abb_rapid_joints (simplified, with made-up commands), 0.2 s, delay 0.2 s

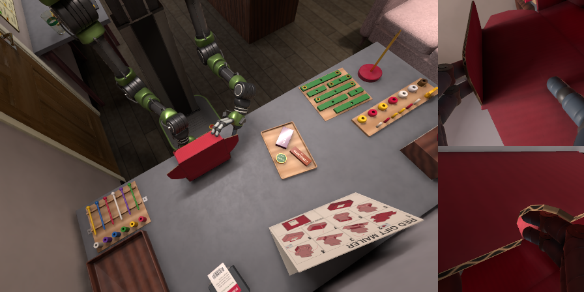R joints -17 7 94 -16 -82 -74, 573 -47 809, 32 50 -80, -22 86 45, 24, tips 0 -21 146, 12 20 146, -12 20 147. L joints 0 10 94 38 -70 -83, 628 32 961, 37 -93 -7, 35 21 -91, 81, tips 0 49 145, 12 -51 146, -12 -47 146. Torso joints 620. Base. Camera 1036 -100 1813, -41 11 -91, 49 86 -11
T_ROB_R: MoveAbsJ [-16.6,6.8,93.8,-15.8,-81.6,-73.8], v10, fine, tool0;
T_ROB_R: g_MoveTo 24.2;
T_ROB_R: Set_thumb [0.0,-21.4,145.9];
T_ROB_R: Set_index [11.5,19.8,146.5];
T_ROB_R: Set_middle [-11.5,19.9,146.8];
T_ROB_L: MoveAbsJ [0.3,9.7,93.7,37.8,-70.2,-82.7], v10, fine, tool0;
T_ROB_L: g_MoveTo 81.1;
T_ROB_L: Set_thumb [0.0,49.5,145.2];
T_ROB_L: Set_index [11.5,-50.8,146.4];
T_ROB_L: Set_middle [-11.5,-46.7,146.5];
Set_torso [619.8];
Set_base [0.0,0.0,0.0];

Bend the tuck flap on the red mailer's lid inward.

T_ROB_R: MoveAbsJ [-16.2,7.0,92.2,-15.3,-80.8,-73.9], v40, fine, tool0;
T_ROB_R: g_MoveTo 49.0;
T_ROB_R: Set_thumb [0.0,-45.4,149.0];
T_ROB_R: Set_index [11.5,19.9,147.2];
T_ROB_R: Set_middle [-11.5,20.0,146.8];
T_ROB_L: MoveAbsJ [0.6,16.1,84.3,39.9,-77.3,-75.9], v200, fine, tool0;
T_ROB_L: g_MoveTo 53.3;
T_ROB_L: Set_thumb [0.0,38.4,144.2];
T_ROB_L: Set_index [11.5,-41.5,146.4];
T_ROB_L: Set_middle [-11.5,-39.1,145.8];
Set_torso [618.8];
